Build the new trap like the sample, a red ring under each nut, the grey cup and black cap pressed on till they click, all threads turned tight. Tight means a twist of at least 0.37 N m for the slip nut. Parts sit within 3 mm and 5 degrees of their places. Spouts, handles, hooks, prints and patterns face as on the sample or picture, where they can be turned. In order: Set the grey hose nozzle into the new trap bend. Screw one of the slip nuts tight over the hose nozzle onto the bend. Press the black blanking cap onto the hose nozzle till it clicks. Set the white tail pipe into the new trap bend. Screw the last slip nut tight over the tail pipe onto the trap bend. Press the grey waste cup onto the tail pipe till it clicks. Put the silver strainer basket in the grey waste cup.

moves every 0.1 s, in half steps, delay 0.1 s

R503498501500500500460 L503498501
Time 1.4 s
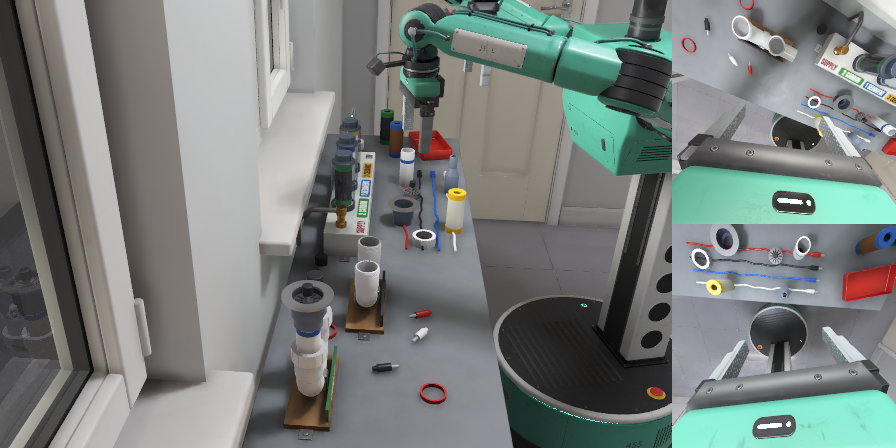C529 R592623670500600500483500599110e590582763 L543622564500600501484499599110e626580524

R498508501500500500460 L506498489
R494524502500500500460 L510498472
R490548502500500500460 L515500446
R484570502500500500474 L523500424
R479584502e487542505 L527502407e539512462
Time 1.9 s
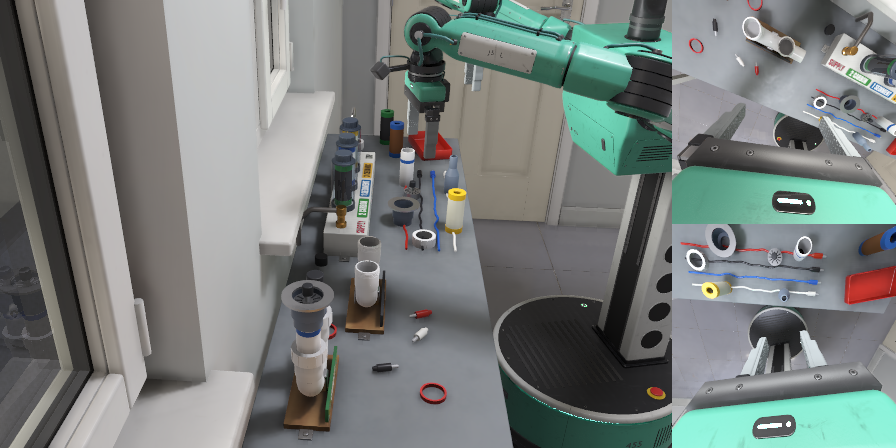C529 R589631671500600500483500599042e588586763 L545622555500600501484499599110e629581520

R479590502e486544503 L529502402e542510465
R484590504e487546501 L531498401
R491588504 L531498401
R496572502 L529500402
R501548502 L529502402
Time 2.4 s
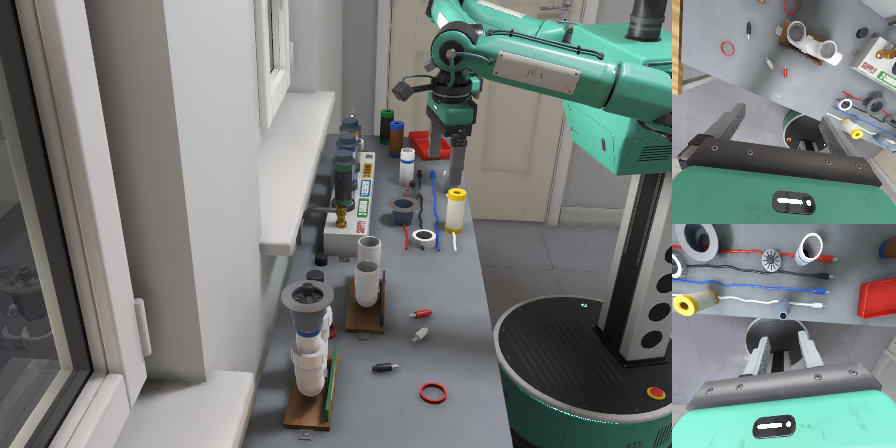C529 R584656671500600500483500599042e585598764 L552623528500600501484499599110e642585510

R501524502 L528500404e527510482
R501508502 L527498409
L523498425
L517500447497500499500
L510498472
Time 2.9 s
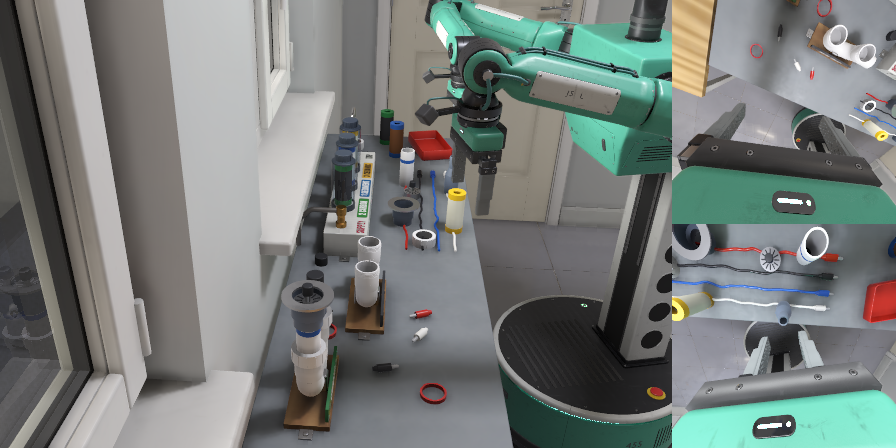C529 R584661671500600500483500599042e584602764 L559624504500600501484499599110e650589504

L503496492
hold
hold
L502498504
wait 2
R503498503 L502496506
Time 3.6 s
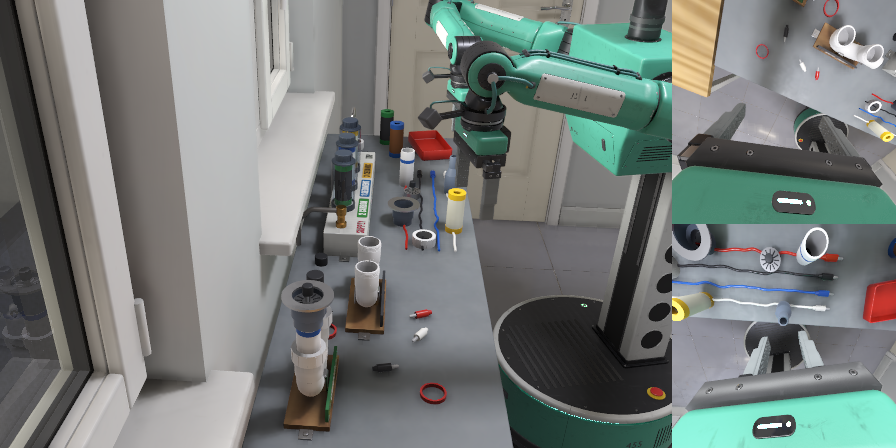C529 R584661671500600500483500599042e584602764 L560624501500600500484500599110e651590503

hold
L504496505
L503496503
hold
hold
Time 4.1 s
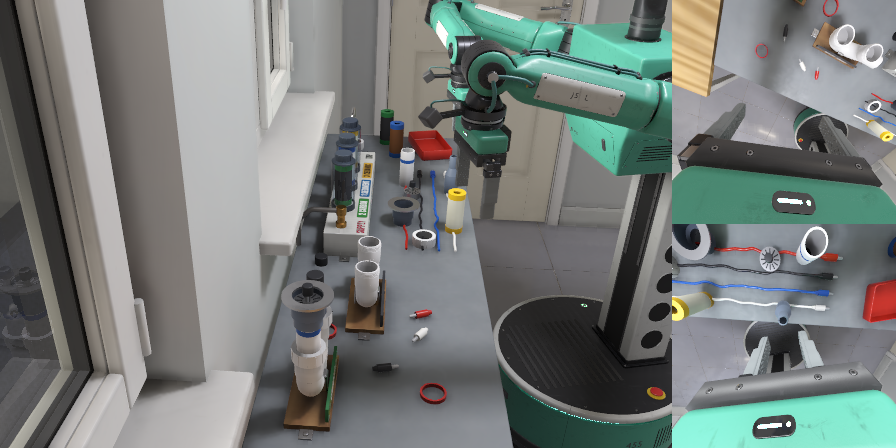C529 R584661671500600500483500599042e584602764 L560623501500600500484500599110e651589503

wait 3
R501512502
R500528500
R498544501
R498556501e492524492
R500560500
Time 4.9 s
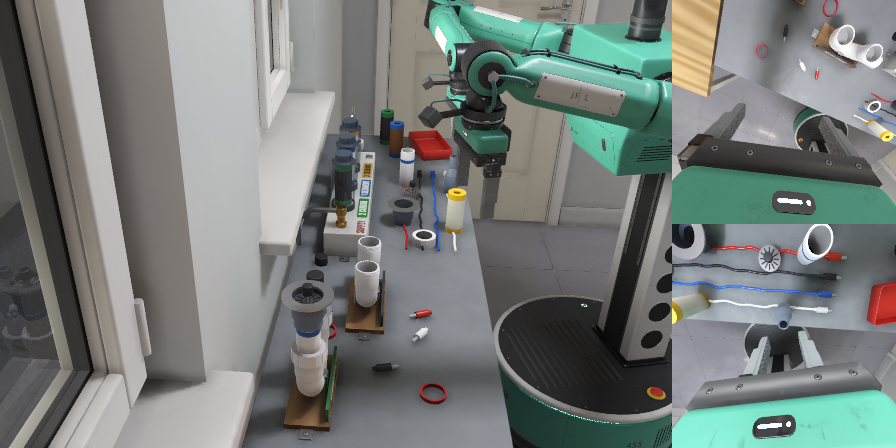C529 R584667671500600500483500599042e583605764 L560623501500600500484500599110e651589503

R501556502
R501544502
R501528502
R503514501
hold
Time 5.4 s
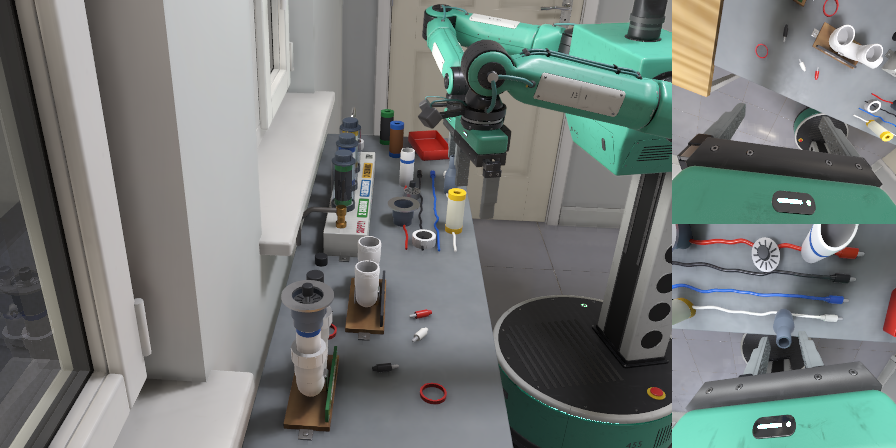C529 R583681671500600500483500599042e582612763 L560623501500600500484500599110e651589503

hold
hold
R502498504500500500465
hold
hold
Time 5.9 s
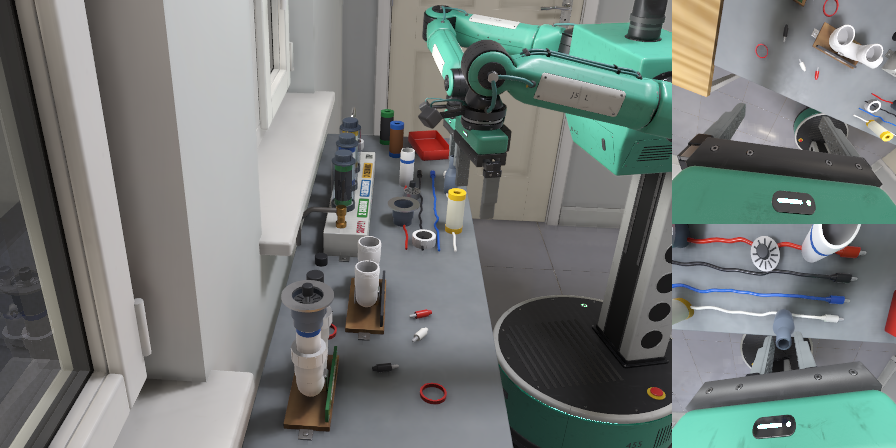C529 R583681671500600500483500599020e582612763 L560623501500600500484500599110e651589503

hold
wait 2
R500480500
R499456498
R491432489
R477418477e494454474
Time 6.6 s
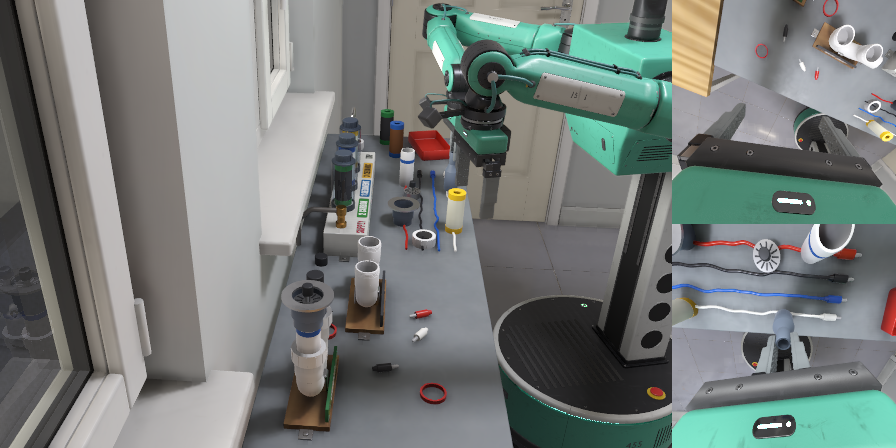C529 R583677671500600500483500599019e582610763 L560623501500600500484500599110e651589503

R459424458
R444438443
R436452433501500502500
R432458431
R432460429
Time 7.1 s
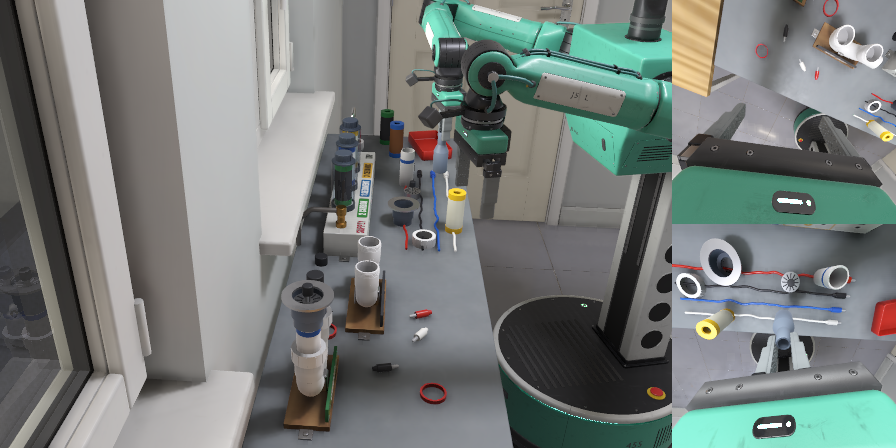C529 R571658658500600500483500599019e578600750 L560623501500600500484500599110e651589503

R432458429e481480417
R432460431
R433460432
R434460434
R438464439
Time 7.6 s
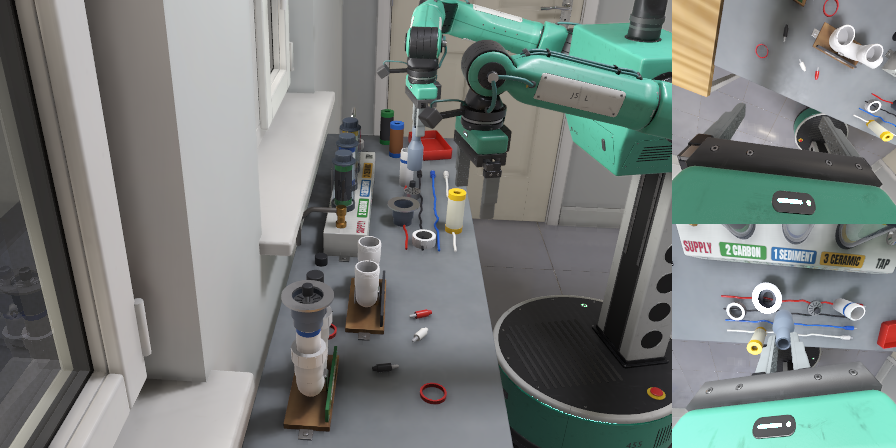C529 R552647637501600500483500599019e573595728 L560623501500600500484500599110e651589503

R454472452
R470480469
R486490486
R497496499
hold
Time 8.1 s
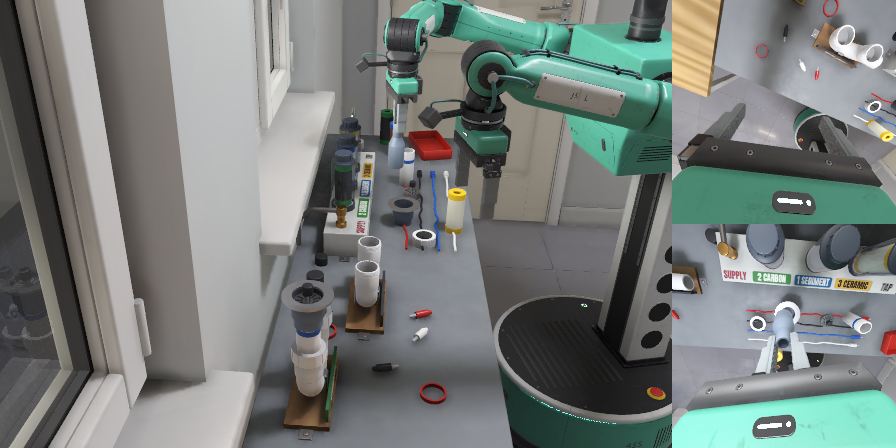C529 R541641625500600500483500599019e572594713 L560623501500600500484500599110e651589503

hold
hold
B502506500
B507515500
B512526500
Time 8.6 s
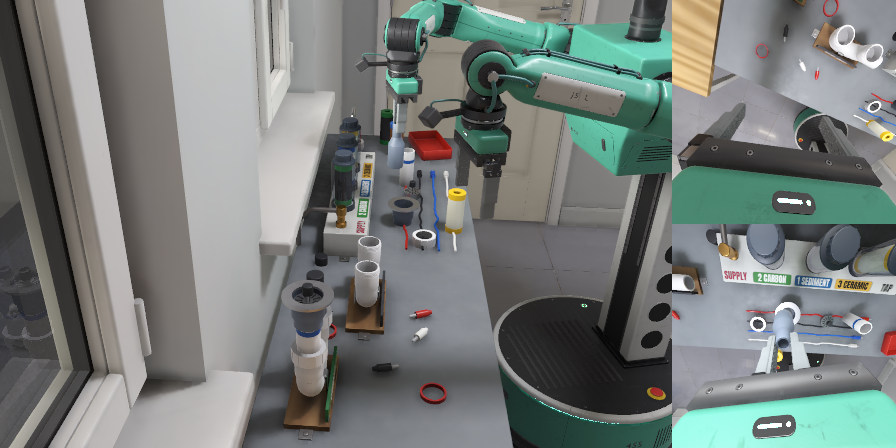C529 R541641625500600500483500599019e572594712 L560623501500600500484500599110e651589502

B515536500
B519544500
B522551501
B524556501
B525558500
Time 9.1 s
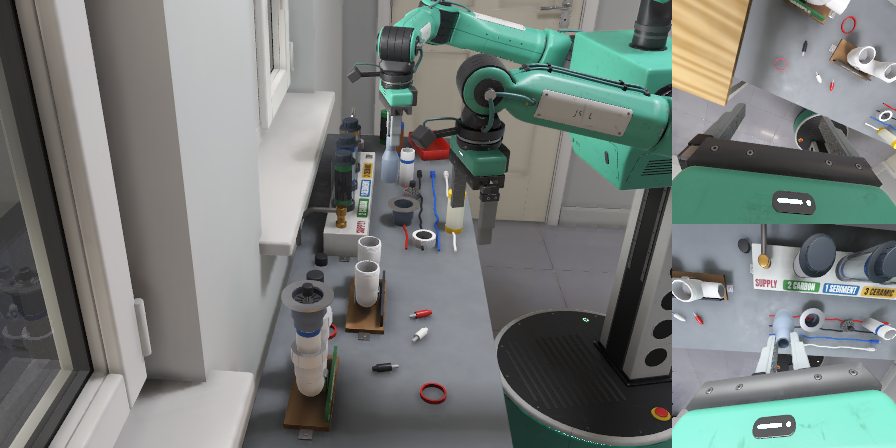C529 R535641603500600500483500599019e566594690 L554623478500600500484500599110e645589480

B525558500
B525557500
B524555501
B521549501
B518542500
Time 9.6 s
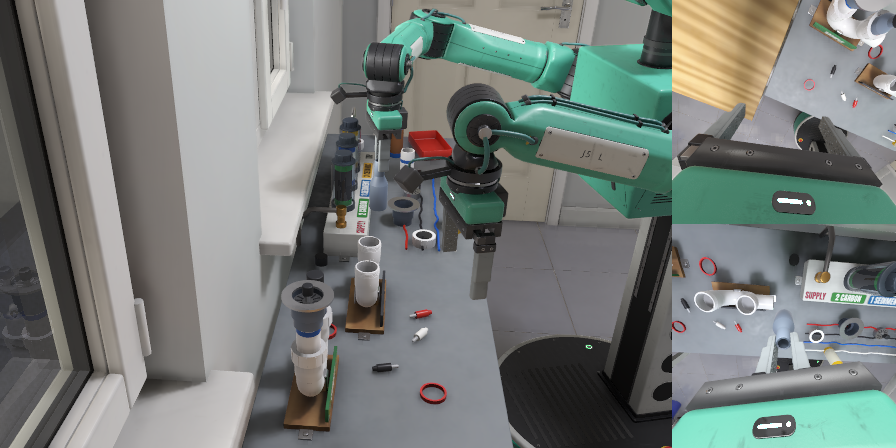C529 R527641568500600500483500599019e558594657 L546624444500600500484500599110e637589447

B514533500
B510524500
B506513500
hold
hold
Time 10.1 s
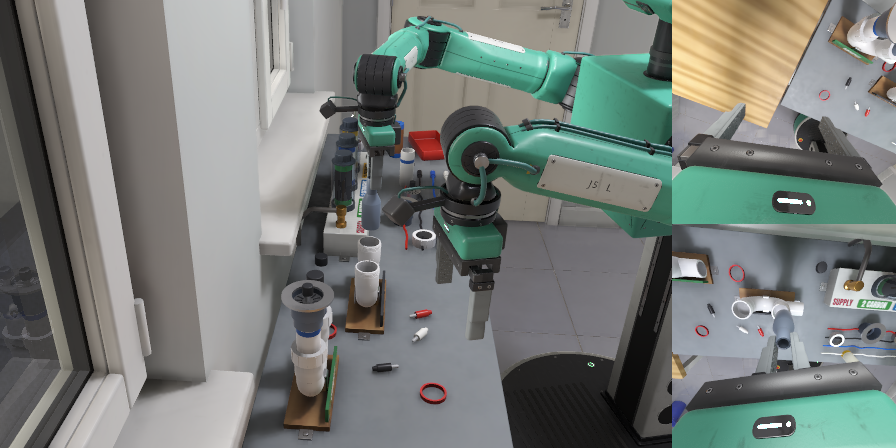C529 R522641551500600500483500599019e554594640 L542624427500600500484500599110e633589429

hold
hold
hold
R501514497 L501498502
R501528497
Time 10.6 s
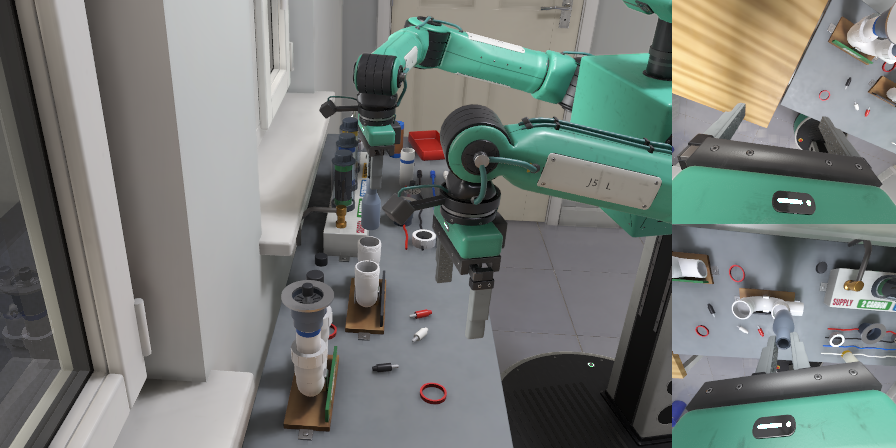C529 R522641551500600500483500599019e554594639 L542623427500600500484500599110e633589430

R502534499
R502534499
R502534499 L503498501
R503534501
R502532504
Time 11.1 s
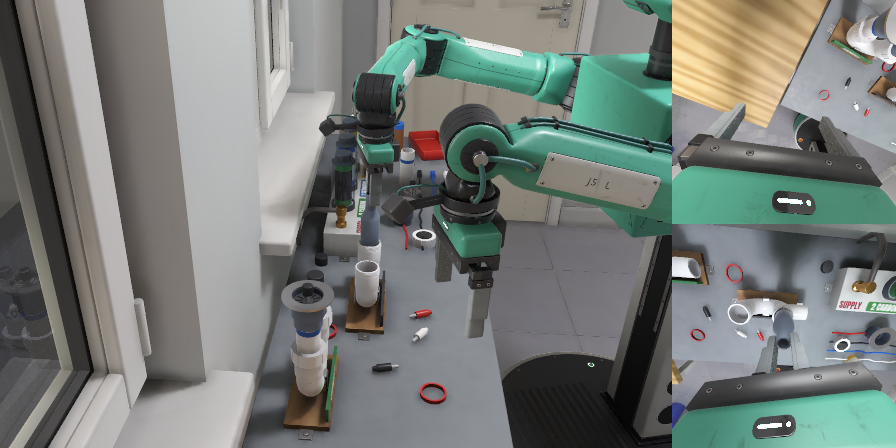C529 R522650550500600500483500599019e553598639 L541623428500600500484500599110e633589430

R502526504
R502514504
R502504504
hold
hold
R502498504500500500517
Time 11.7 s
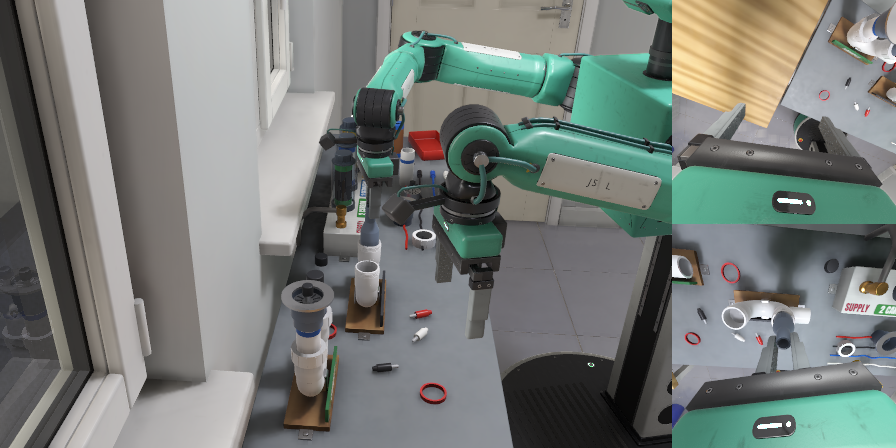C529 R522656550500600500483500599019e552602639 L542623427500600500484500599110e633589430

hold
hold
hold
hold
hold
R503478501 L496498521500494500460
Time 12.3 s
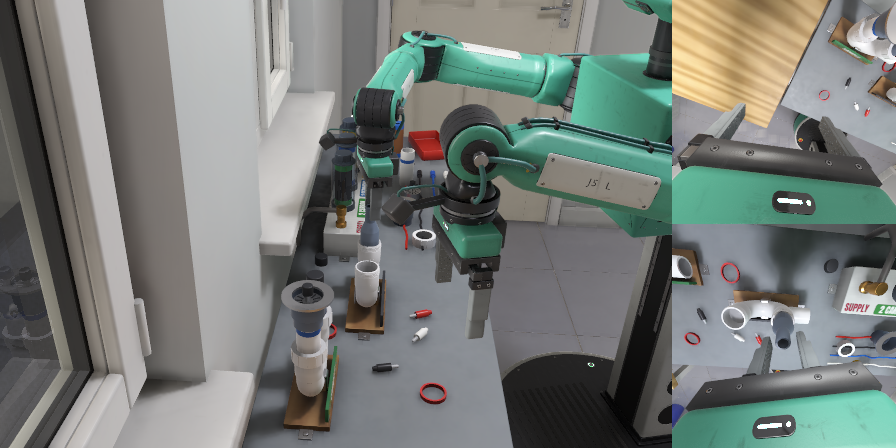C529 R522656550500600500483500599036e552602639 L542623427500600500484500599110e633589430

R503454503 L490500543500488500460
R505428511 L481502569498480501470
R509418522 L474504589498472501500e465490521
R519434546500506500500 L468506602500468500500e459486528
R532462573500510500540 L467506604501468502500e454486530
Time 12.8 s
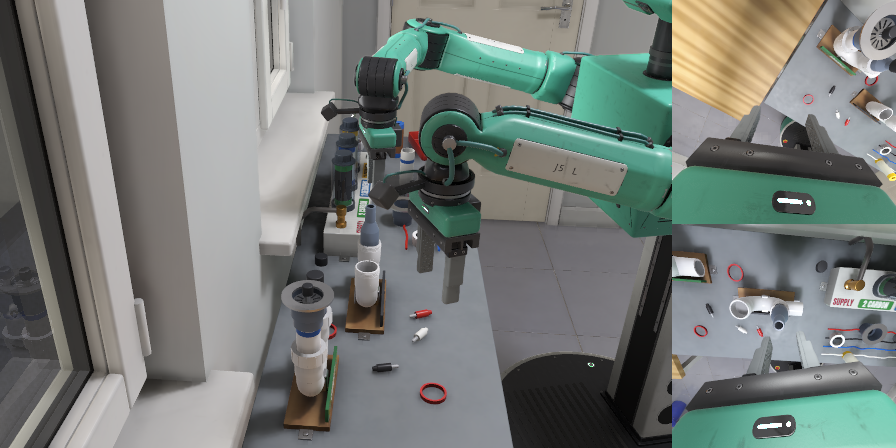C529 R524641553500600500484500599036e553595641 L536625444500600499466501594067e628588432

R541484594500512500500 L467506604501468502500e451488533
R545494603502512499500 L469506604500468500500e449488538
R545500605501512497500 L469506604500466500500e447486544
R545502605499514498500 L469506604501466502500e446488546
R546502606500514500500e536504602 L468508602501468502500e444490549
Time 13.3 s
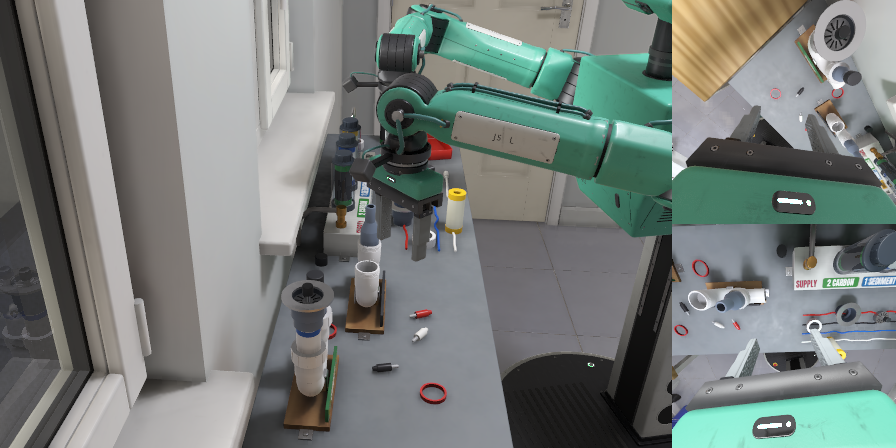C529 R534638579500600500495500600076e558592666 L527627472500600500438501579067e616584442

R546500606502512499500e540504598 L468508600501468502500e444492553
R542500606501512497500e546510596 L466512592501466502500e445494555
R536504608501514497500e552516595 L463518584500466500500e446500557
R530504609500512500500e558520593 L458528582500466500500e442506563
R523506609500510500500e563524589 L454540582501466502500e441514566
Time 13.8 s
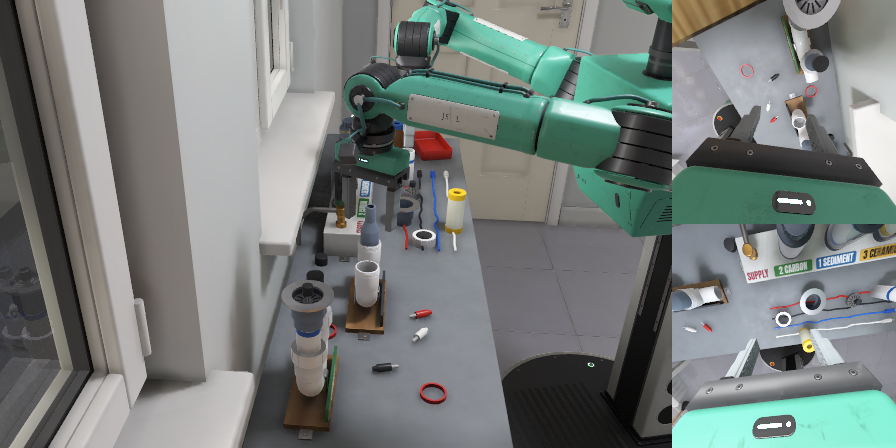C529 R545638609500600500508500600076e570594695 L516631498501600500417501555067e602581456

R520506611501510497500e567528583 L451548574499466503500e441522567
R515506611501510497500e571530577 L451556564499466503500e445528566
R508508609500508500500e573530572 L460572551501472502500e453538554
R504508609500508500500 L471586536501480502500e463546537
R501508608502508499500 L485598517e473548520
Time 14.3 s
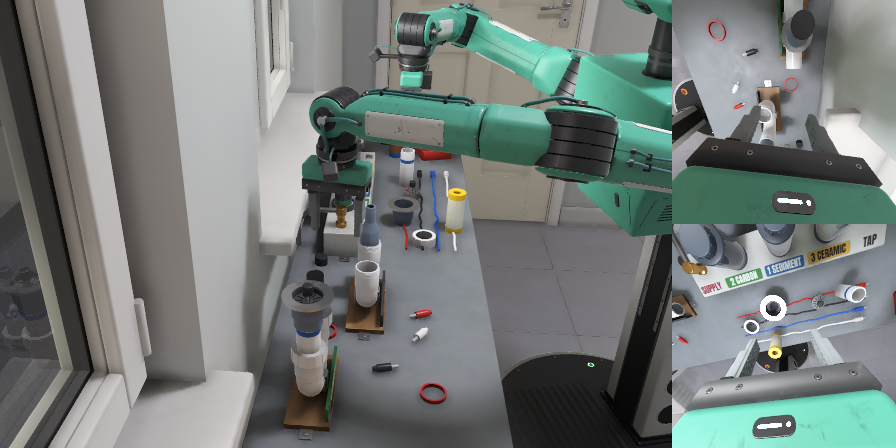C529 R548641640500600500516500599076e590602719 L504648516501600499404501528067e587587472

R499508608503506501500 L495604504
R499508608503506501500 L501606497
R499508608500508500500 L501606497
R500508606500508500500 L500602500e486556508
R499508598502508499500 L500594500e486550512
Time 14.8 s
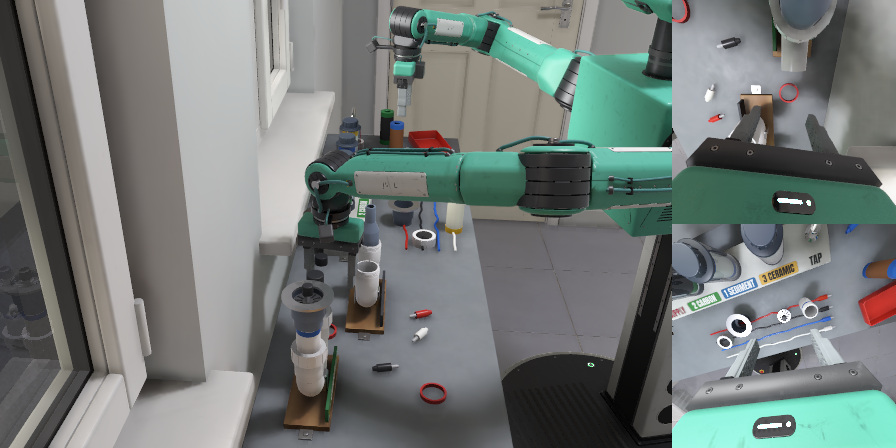C529 R547644671500600500523500597076e611611732 L502678518500600500403500526067e582601474

R501506575502506499500 L502570499e489538511
R501502549 L504546498e491526510
R501500523 L504522498
hold
hold
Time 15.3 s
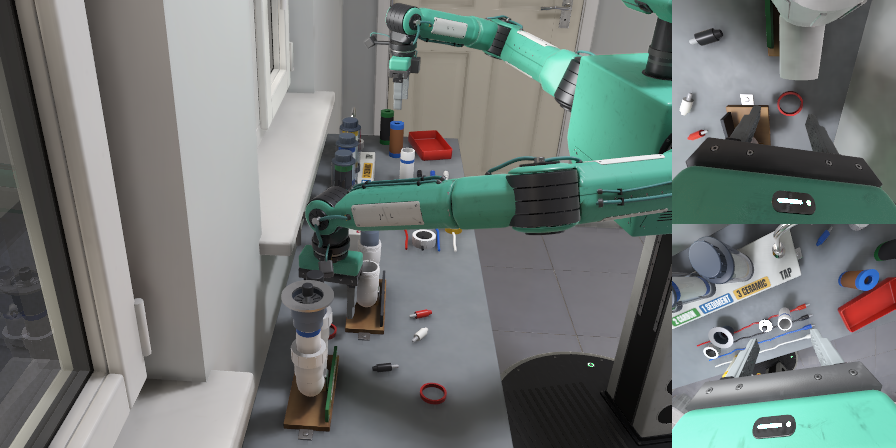C529 R547646686500600500527500596076e622615736 L502692518500600499403500526067e580610476

hold
hold
R503496497 L501498497
R502496495 L502496495
R502496495
hold
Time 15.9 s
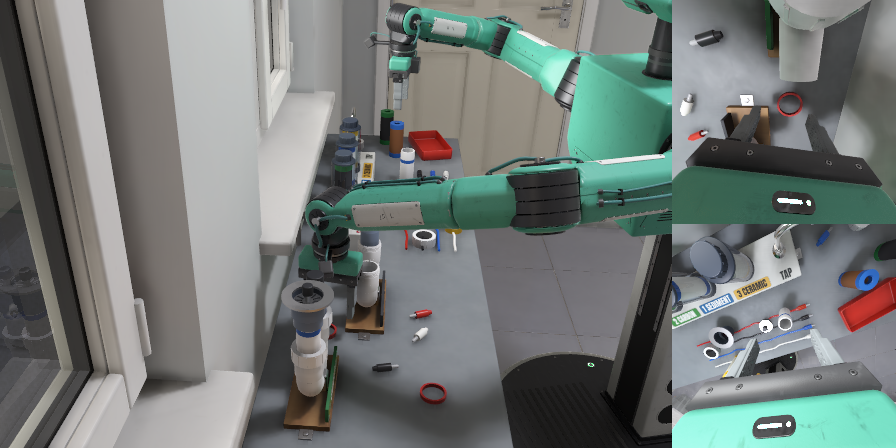C529 R547645686500600500527500596076e621615736 L501692517500600500403500526067e580610475

hold
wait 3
L497510499
L494522500
L491536504
L491544504502498499500
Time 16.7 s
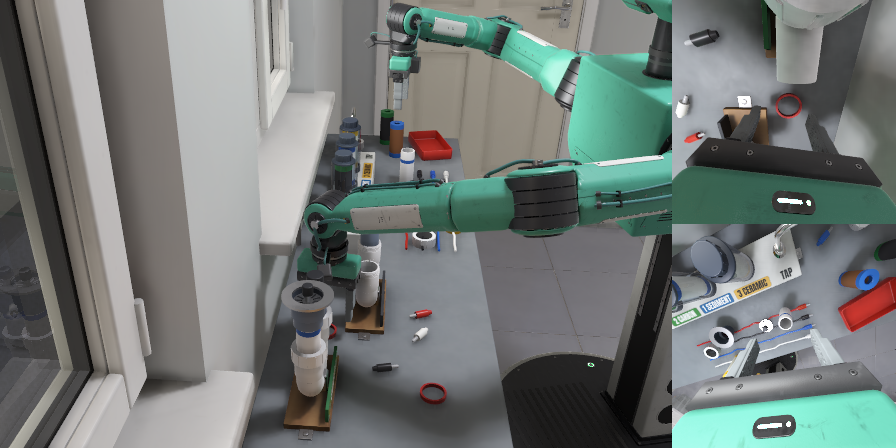C529 R547645686500600500527500596076e621615736 L501694518500600500403500526067e580611476

L494538502
L500526500
L504514498
hold
R499498498500502500500
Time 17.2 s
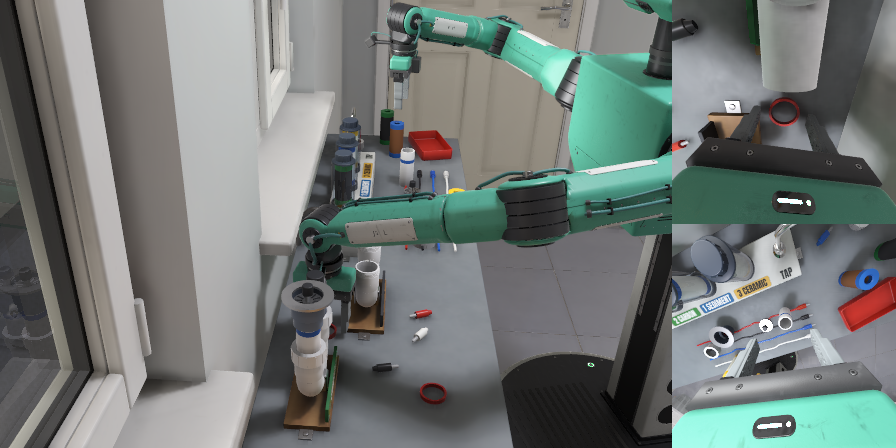C529 R547645686500600500527500596076e621615736 L499701518501600500403501525067e578617480

R501498497
hold
hold
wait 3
L503506497500500504485
L503500497
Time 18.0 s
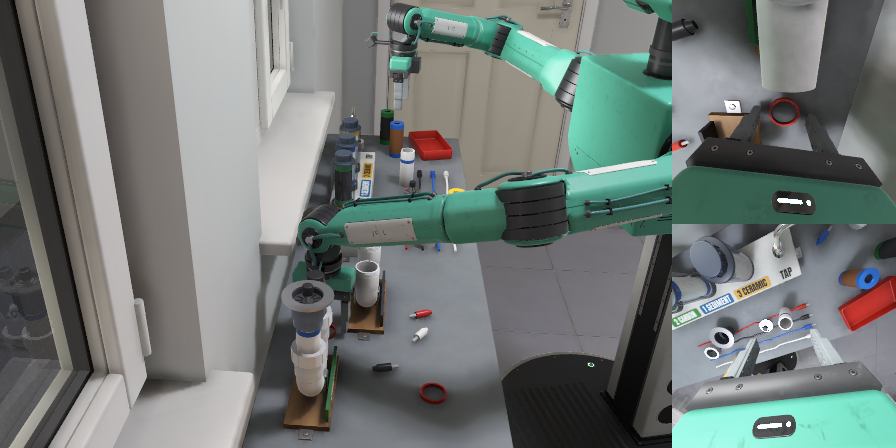C529 R547645686500600500527500596076e621615736 L499701518502600500403502525068e578617480

hold
hold
L499504498
L499510498
L499514498
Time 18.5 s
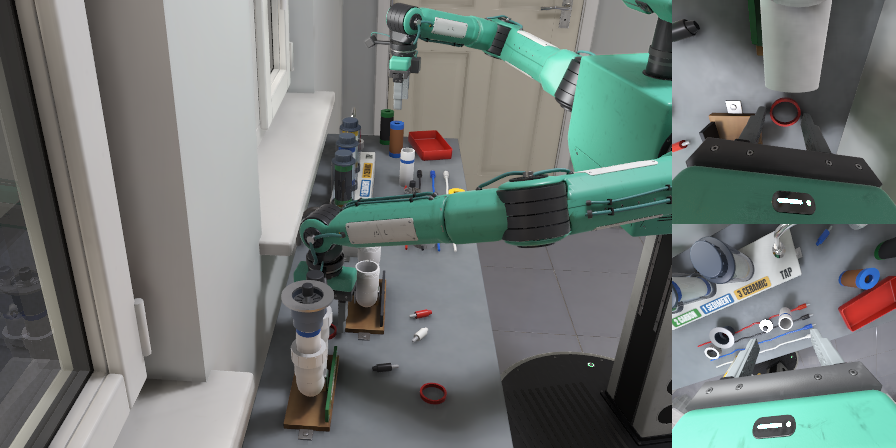C529 R547645686500600500527500596076e621615736 L499701518501600500403501525053e578617479

L499518498
L499518498501500502500
hold
hold
hold
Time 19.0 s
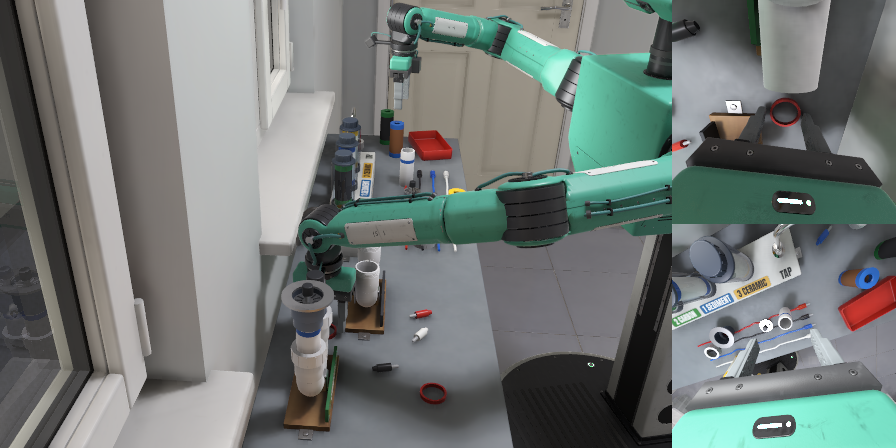C529 R547645686500600500527500596076e621615736 L499701518502600500403502525053e578618480

hold
hold
Re497498499 L498504494e502494499
L497494493
hold
L501496497
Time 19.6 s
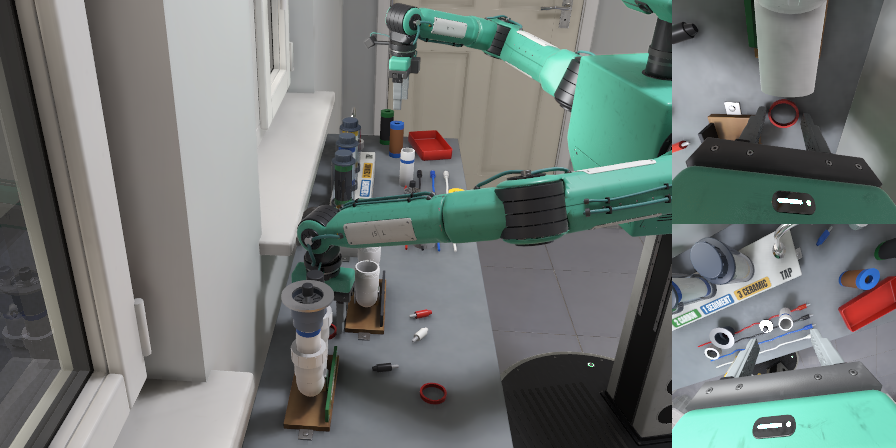C529 R546645686500600500527500596076e621615736 L498701518502600500403501525053e578617480

L502502499
L502506499
L501510497
L501508497
L504504498
